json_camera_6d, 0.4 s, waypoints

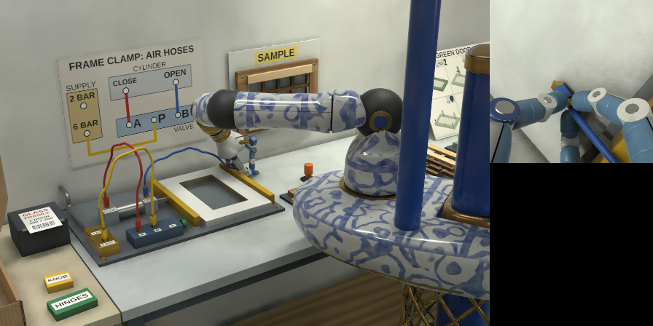R 10 19 1931, 49 66 57, -71 68 -17, 7, tips 0 -13 145, 9 4 144, -11 5 144. Base. Camera 1587, -2 -92 -38
{"arm": {"position": [0.010, 0.019, 1.931], "rotation": [0.505, 0.320, -0.801, -0.708, 0.684, -0.173], "gripper": 0.007, "thumb": [0.000, -0.013, 0.145], "index": [0.009, 0.004, 0.144], "middle": [-0.011, 0.005, 0.144]}, "base": [0.000, 0.000, 0.000]}

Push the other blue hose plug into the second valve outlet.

{"arm": {"position": [0.002, -0.008, 1.915], "rotation": [0.498, 0.321, -0.806, -0.708, 0.687, -0.163], "gripper": 0.000, "thumb": [0.000, -0.010, 0.144], "index": [0.007, 0.004, 0.144], "middle": [-0.008, 0.005, 0.143]}, "base": [0.000, 0.000, 0.000]}
